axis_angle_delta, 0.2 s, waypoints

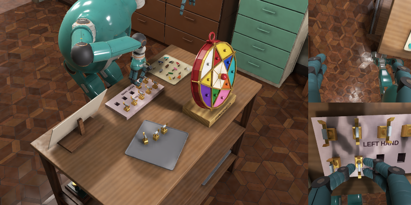R 383 -202 61, 0 -5 -100, -15 -99 4, 14, tips 0 -17 145, 12 15 147, -12 14 146. L 362 379 211, 1 0 -100, 0 -100 0, 126, tips 0 75 145, 12 -74 147, -12 -74 147. Base. Camera 1063 -1255 1090, -35 64 -68, 87 50 2

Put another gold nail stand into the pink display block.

right position: 0.0 0.0 0.0; gripper: 1.8; thumb: 0.0 -0.1 0.0; index: 0.0 0.2 0.0; middle: 0.0 0.2 0.0
left position: 0.0 0.0 0.0
